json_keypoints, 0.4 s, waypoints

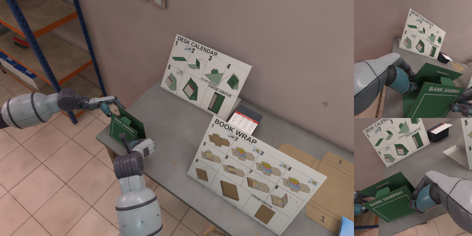R 718 236 70, -8 77 -63, 93 -17 -32, 0, tips 21 49 152, 25 66 155, 9 56 78. L 748 391 60, 24 -80 -54, -94 -33 7, 0, tips 22 -49 153, 30 -66 153, 6 -69 155. Base. Camera 513 -287 958, 39 46 -79, 79 -61 3
{"right": {"points": [727.1, 143.7, 146.0, 708.3, 237.9, 73.4, 726.9, 234.5, 66.9], "thumb": [21.3, 49.4, 152.4], "index": [24.9, 66.4, 155.0], "middle": [8.5, 56.1, 78.3]}, "left": {"points": [718.5, 487.0, 125.4, 738.5, 387.2, 61.1, 757.3, 393.8, 59.7], "thumb": [21.5, -49.3, 153.0], "index": [30.2, -66.2, 153.4], "middle": [6.2, -69.5, 155.0]}, "base": [0.0, 0.0, 0.000]}

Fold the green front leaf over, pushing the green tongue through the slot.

{"right": {"points": [726.1, 144.5, 145.9, 708.6, 238.9, 73.3, 727.3, 235.5, 67.1], "thumb": [26.6, 57.9, 150.1], "index": [26.1, 57.8, 152.1], "middle": [8.6, 55.5, 78.8]}, "left": {"points": [714.0, 484.7, 121.6, 735.8, 385.1, 57.4, 755.1, 392.0, 56.7], "thumb": [24.0, -58.8, 150.3], "index": [29.8, -62.4, 152.2], "middle": [6.5, -60.8, 151.0]}, "base": [0.0, -0.1, 0.000]}
